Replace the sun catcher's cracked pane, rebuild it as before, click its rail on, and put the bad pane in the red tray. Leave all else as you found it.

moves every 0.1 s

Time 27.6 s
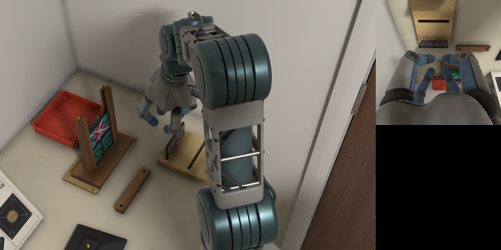C551 R489727448483598510406487469030t500476658i525500657m500524657r475500658e517626384

R485483495508499517500
R484483495508499517500
R481481494507500516500
R475477492506500514500
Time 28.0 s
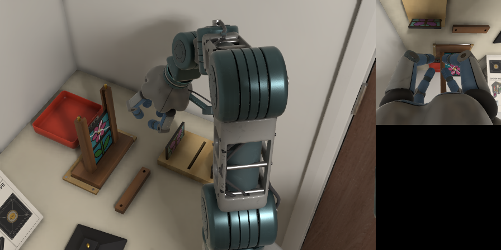C551 R481719446461590521411469466031t500475658i525500657m500524657r475500658e521623375

R469472491504500510500
R463468490502499505500
R461468489500499501500
R462471489499499499500
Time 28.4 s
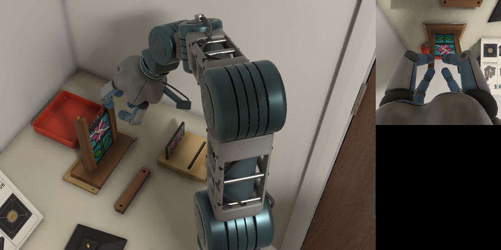C551 R465706441456587523413465464031t500475658i525500657m500524657r475500658e519622367

R469477492499500499500e488500492
R480485495
R490493497
R496497499
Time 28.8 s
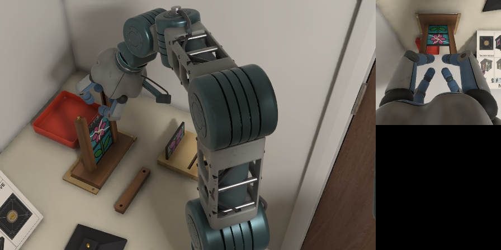C551 R458700439456587522413466465031t500475658i525500657m500524657r475500658e516622364

R498498501
hold
R500500500
hold
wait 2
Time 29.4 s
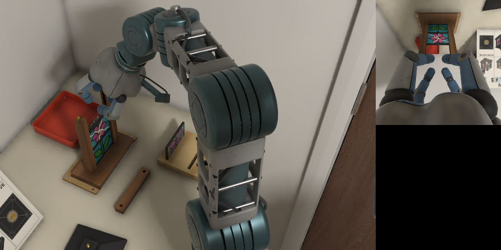C551 R457700439456587522413465465031t500475658i525500657m500524657r475500658e516622364

R497502502498500496500
R493506504496500491500
R490511505494499487500
R490513506493499486500
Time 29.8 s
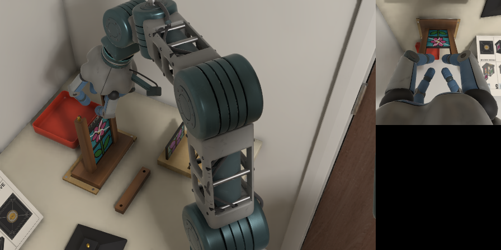C551 R455703441469594516409475466031t500475658i525500657m500524657r475500658e511623370

R491515506492500485500
R492516505493500484500
R493517503493500484500
R495518502493500485500
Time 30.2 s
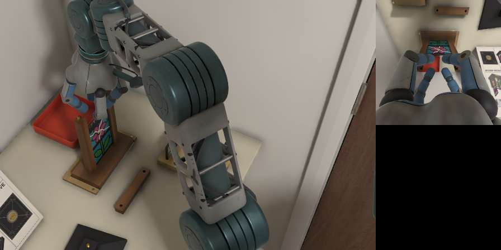C551 R453710442491599504406493468031t500475658i525500657m500524657r475500658e501629381

R497523501495500488500
R498528501497500492500
R499527499
R500524500500500499500
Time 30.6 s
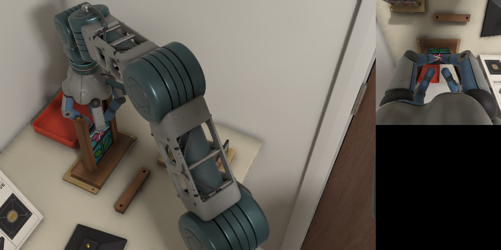C551 R452721443501600500405500468031t500475658i525500657m500524657r475500658e493635387

R500518500
R500513500
R500507500
hold
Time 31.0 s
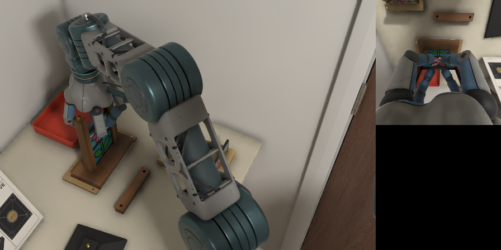C551 R452726443501600500405501468031t500475658i525500657m500524657r475500658e492636388

hold
Rt500506500i495500501m500495501r506500500
Rt500512500i489500501m500489501r512500500
Rt500502499i498500499m500498499r503500499
Rt500507497i490500496m500490496r510500496
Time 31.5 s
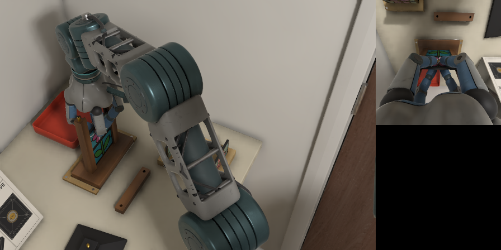C551 R452726443501600500405501468017t500483658i518500658m500518658r482500658e492636388

Rt500503499i496500498m500496498r503500498
Rt500508498i490500496m500489496r510500496
Rt500509496i486500494m500485493r515500493
Rt500507497i489500495m500487494r512500495
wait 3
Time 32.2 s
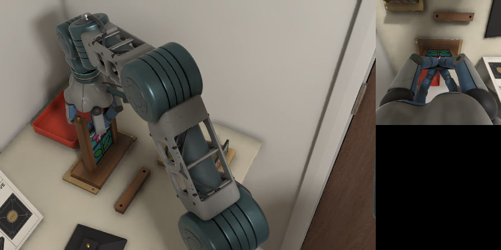C551 R452726443501600500405501468010t500486656i514500656m500515657r485500656e492636388

Re506498505
Re510497509
Re511498510
Rt500507496i489500494m500486493r513500493e511499510
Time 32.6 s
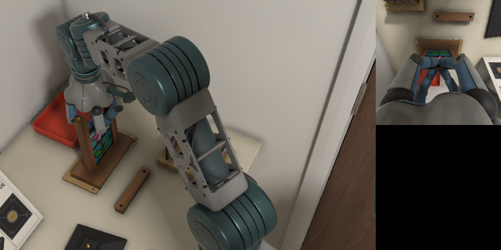C551 R452726443501600500405501468010t500486656i514500656m500515657r485500656e495635391

Rt500508496i487500493m500484492r515500492e511500510
Rt500510495i485500492m500483491r516500491e511501510
Re511502510
Rt500509495e511503510
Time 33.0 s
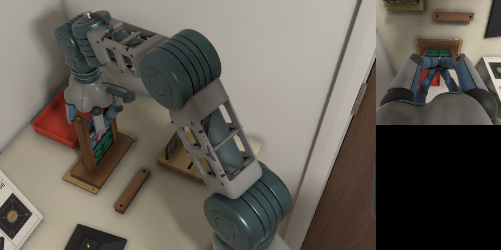C551 R452726443501600500405501468009t500487656i513500656m500515657r486500656e500635395

Re511504510
Re511506509
Re510507508
Re510508508
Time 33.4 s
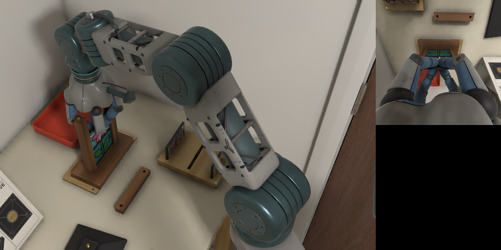C551 R452726443501600500405501468009t500487656i513500656m500515657r486500656e504638398

Re510509507
R501496500
R501489500
R500478500t500507496i488501494m499486492r513501493
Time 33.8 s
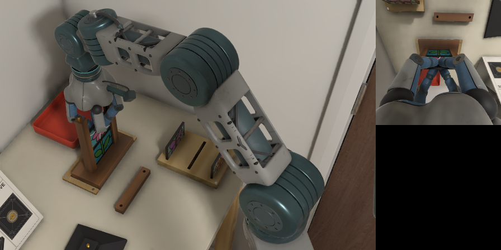C551 R452724443501600500405501468009t500487656i513500656m500515657r486500656e507639400

R500466500t500505498i491501496m499488494r510501495e506496498
R500458500i491501496m499488494r510501495e505495497
R501455500t500506497i490501495m499487493r511501494
R500455500i490501495m499488494r511501495
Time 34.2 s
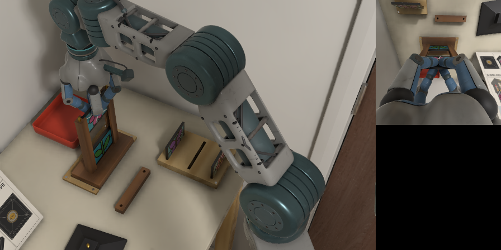C551 R452708443500600500405500468010t500486656i514500656m500515657r485500656e509637398

R500454500t500507496i489501494m499486493r512501494
R499457501500500501500t500508496i487501493m499484492r514501493e497503501
R496462502502501504500t500509495i485501492m499483490r516501491e500507504
R493472505504503508500i485501492m499483490r516501491e505510502
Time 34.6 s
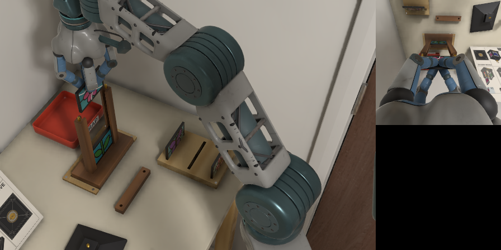C551 R452689443498600501405498469009t500486656i513500656m500514657r486500656e508637398

R490484507506504513500i485501492m499483490r516501491e509519501
R488494508508505515500i486501491m499483490r515501491
R489501507509505516500i486501491m499483490r515501491
R490503506510505516500t500505497i491501495m499488494r510501495
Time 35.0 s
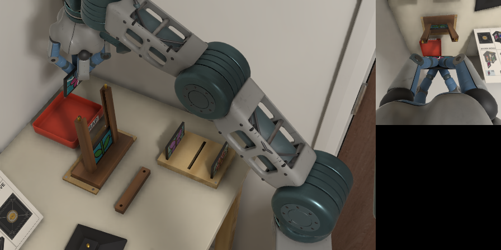C551 R446685447478597513405482474009t500486656i513500656m500514656r486500656e513648398

R491505505510506515500t500507497i489501495m499487493r512501494
R490505505509507515500t500506498i491501496m499489494r510501495
R488508506509508514500i490501496m499488494r510501495
R487510508508511511500t500506496i490501494m499487493r511501494
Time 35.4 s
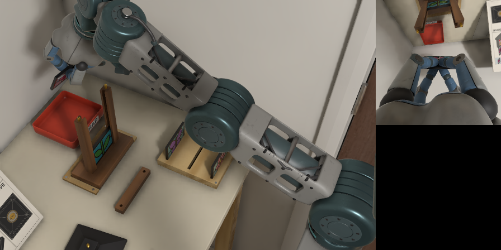C551 R442687450461587529408465480009t500486657i514500656m500515657r485500656e516665395

R483512510506514507500i489501494m499487493r511501494e501504490
R481515512504517504500i490501494m499487493r511501494
R482517512502518502500t500508497i488501494m499485492r513501493
R483518512500519500500t500509496i486501493m499484491r515501492
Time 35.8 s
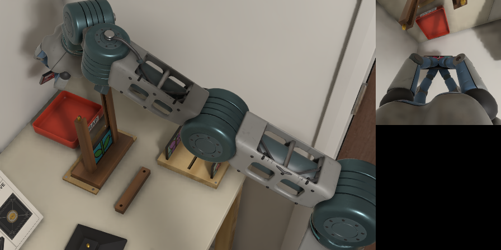C551 R435693455463582543409459499009t500486656i513500656m500515657r486500656e512665392

R485517512500519499500i485501492m499483490r515501492
R486518512501519500500i485501492m499483490r515501491
R487519512501519500500i486501492m499483490r515501491
R488521512500520500500i486501492m499483490r515501492
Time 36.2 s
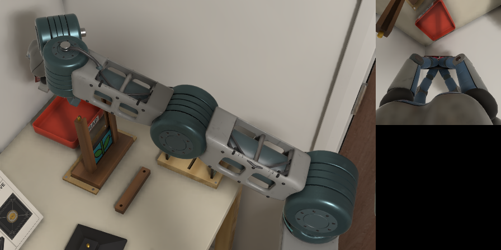C551 R430701461476582552412459524009t500486656i513500656m500514656r486500656e499664392

R488522512500520499500i486501492m499483490r515501492
R490525512500519499500i486501492m499483490r515501492
R491528513499518499500i486501492m499483490r515501492
R495530514496517499500t500507496i488501493m499486492r513501493
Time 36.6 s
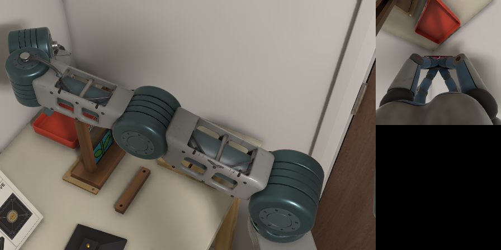C551 R426712466492583555422461548009t500486656i513500656m500514656r486500656e484666394

R498532514492514499500t500508496i487501493m499484491r514501493
R501529512492510500500t500509495i486501492m499483490r515501492
R504521509495506500500i486501492m499483490r515501492
R504511505i486501492m499483490r515501491
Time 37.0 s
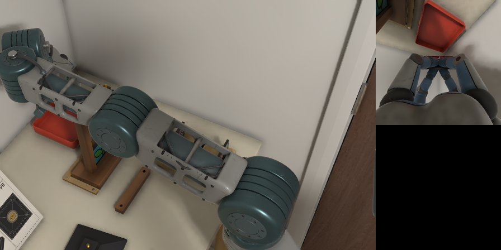C551 R426724471501588547430467564009t500487656i513500656m500514656r486500656e475670398

R502505502499500500500t500507497i488501494m499485492r513501493e501509502
R501503501t500505498i491502495m499488494r510502495e501507501
Ri491502495m499488493r510502495e501502500
Ri491502495m499488493r510502495
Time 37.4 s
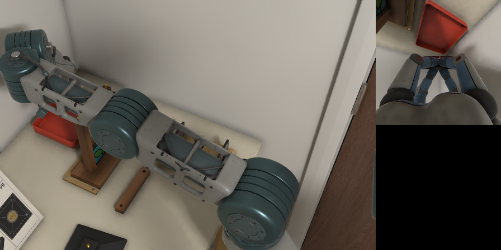C551 R427726472501589546430468564009t500486656i514500656m500515657r486500656e475672398

Ri491502495m499488493r510502495
Ri491502495m499488494r510502495
Ri491502495m499488494r510502495
Ri491502495m499488494r510502495
R500501500i491502495m499488493r510502495
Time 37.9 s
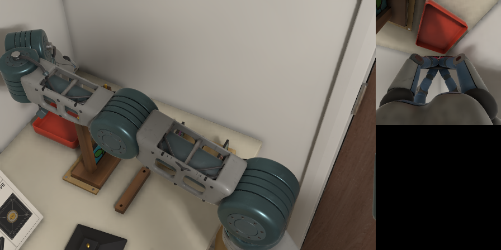C551 R427726472501589546430467564009t500486656i514500656m500515656r486500656e475672398

R500507503501500500500i491502496m499488494r510502495
R500515506502501500500i491502496m499488494r510502495
R500528508504501500500i491502496m499488494r510502495
R500539506505501501500i490502495m499488494r510502495
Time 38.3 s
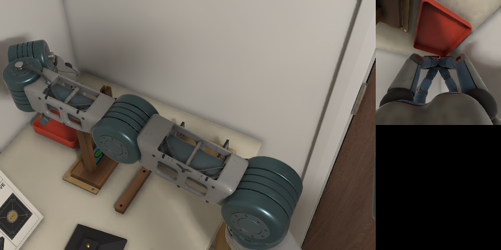C551 R427734474502587550431465563009t500486656i514500656m500515657r486500656e476677399

R501538504t500506497i490502495m499487493r511502495
R501530501t500508496i488502493m499485492r513502493
R499520500501500500500t500509495i486502492m499483491r515502492e500517501
R499514500t500506497i491501495m499489494r510501495
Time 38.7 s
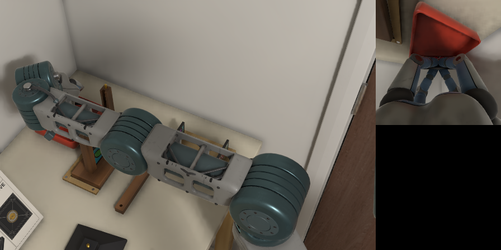C551 R427746475502585552432463563009t500486656i513500656m500514656r486500656e478687400

R500508500500500500500t500502499i497501498m500496498r504501498
Rt500499500i501500500m500501500r499500500
Rt500497500i503500500m500503500r497500500
Rt500495500i505500500m500505500r495500500
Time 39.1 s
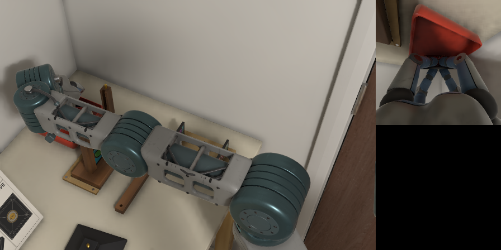C551 R427747475502586552432463563014t500484656i516500656m500517657r483500657e478688400

Rt500483501i517500501m500516500r483500500
Rt500478501i523500501m500521500r478500500
Rt500484501i517500501m500516501r484500501
Rt500494500i508500500m500508500r493500500
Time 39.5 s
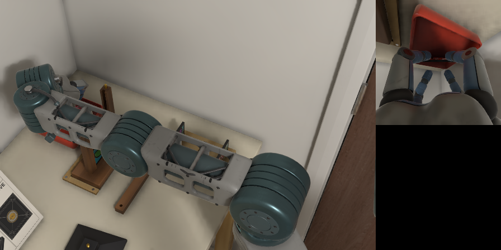C551 R427747475502586552432463563054t500463658i536500657m500536657r464500657e478688400

Rm500502500
hold
hold
R500504498
R500508494
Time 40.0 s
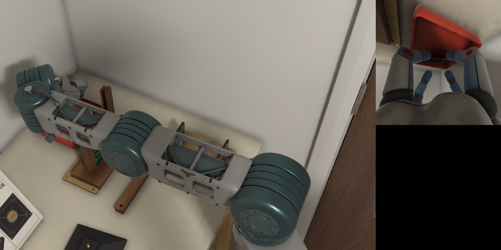C551 R427748475502586552432463563055t500463657i537500657m500537657r463500657e478689400

R500507490
R499502486
R499494486
R500486488
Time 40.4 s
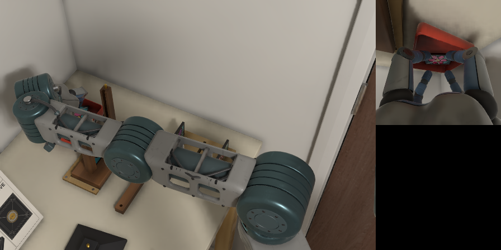C551 R427749470501585552432463563055t500463657i537500657m500537657r463500657e479690397

R500473493
R501462498
R501452500
R502448500500499500500e495464498
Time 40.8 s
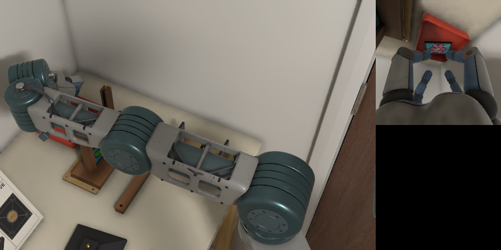C551 R427734468501586552432463563055t500463657i537500657m500537657r463500657e479679396

R506447498500497500500e501466497
R511448497500496499500e509466496
R519450496501493499500e519467497
R526453494501491500500e530471498
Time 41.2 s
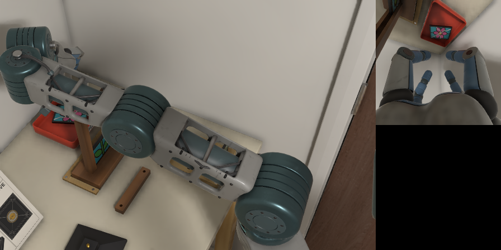C551 R431712467498585552427463557054t500463657i537500657m500537657r463500657e483665395

R535460492500489500500t500504499i495500499m500494499r505500499
R541466491500488500500t500502500i497500500m500498500r502500500
R547475489500486499500t500503499i495500499m500495499r505500499
R551482488500485499500t500502501i498500501m500499501r502500501
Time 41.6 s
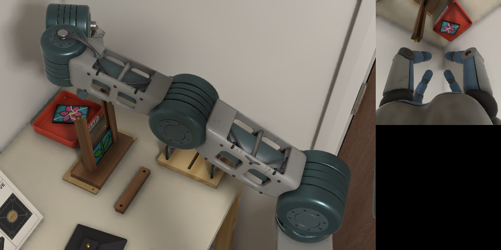C551 R447697463488585552418462543049t500466657i534500657m500534657r466500657e504658392

R553490487499483500500t500502499i497500499m500496499r503500499
R553496487499483500500t500503501i498500501m500498501r502500501e559519483
R552501486499482500500t500502499i497500499m500497499r503500499e550527481
R548505486499483500500t500501501i499500501m500499501r501500501
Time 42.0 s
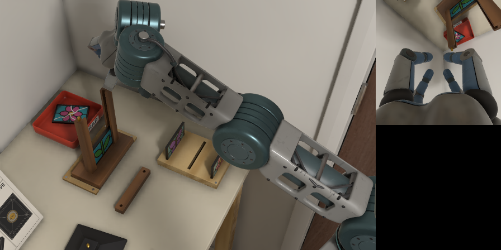C551 R469694457476585548410462522042t500469657i531500657m500531657r469500657e529664385

R532505491499489500500t500503499i495500499m500494499r505500499e529520486
R513504497t500500501i500500501m500500501r500500501e520505491
Rr499500501e514492494
Re514485494
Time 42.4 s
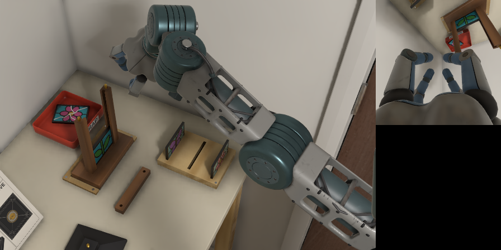C551 R477696455472585545408463513040t500470658i529500657m500529657r471500657e539667380

R500499500500499500500m500502500e512483495
Ri501500500e512483495
Re512479496
Re511475498
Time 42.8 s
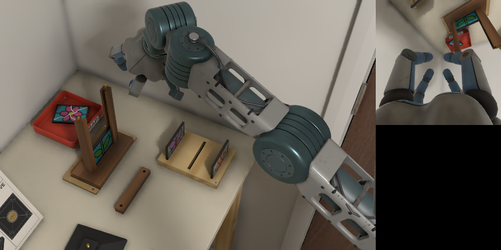C551 R477695455472585545408463512042t500469658i530500658m500530657r470500658e544659378

Re511474499
Re510474500
Re510473501
Re508476502
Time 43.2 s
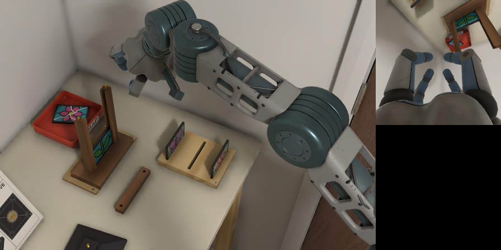C551 R477695455472585545408463512042t500469658i530500658m500531657r470500658e548648378

Re507477503
R500500499e505478504
Re504480504
Re503480505
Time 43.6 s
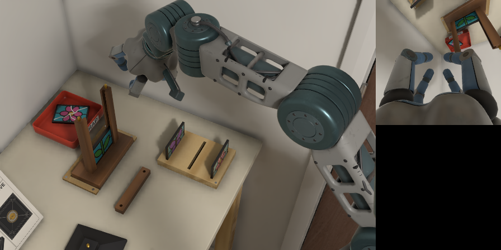C551 R477695455472585545408463512042t500469658i530500658m500531657r470500658e550639379

Rt500502500i498500500m500498500r501500500e503482504
R515503496500495500500t500504499i495500499m500496499r505500499
R536508491500488500500t500502500i499500500m500499500r502500500
R551512487500484500500t500503499i496500499m500496499r504500499
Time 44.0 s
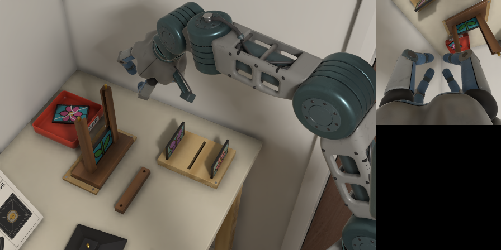C551 R484697453468585543407463505037t500472657i528500657m500528657r473500657e557632378

R552516485499482500500t500501500i499500500m500500501r501500500
R549520485499482500500t500502499i497500499m500497499r504500499
R549522486499484500500t500500501i500500501m500500501r500500501
R548524486498486499500t500502500i497500499m500497499r503500499
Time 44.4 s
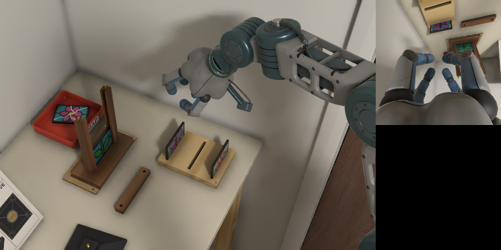C551 R504705447459585534409463483034t500474657i526500657m500527657r475500657e573629370

R545526486497487497500t500500501i500500501m500500501r500500501
R542530485496488495500t500503499i496500499m500496499r505500499
R539534485496490494500t500501500i500500501m500499500r499500500
R529537485496493494500
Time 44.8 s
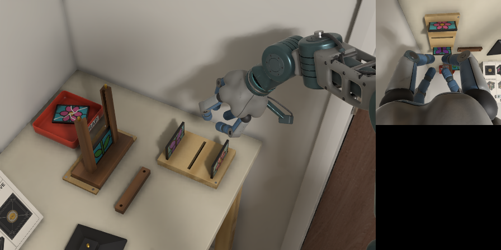C551 R522718440459588523411467469030t500476657i524500657m500524657r477500657e579629369

R517537486497496495500
R507530489498498496500
R499519493
R496510497
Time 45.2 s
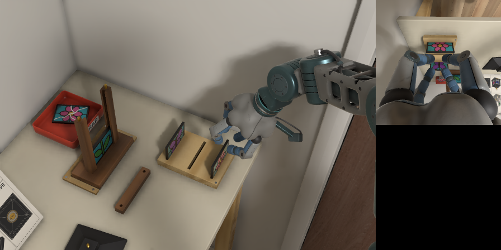C551 R527730435463591519411471466030t500475657i525500658m500524657r475500657e578631371

R497505499
R498502500
hold
hold
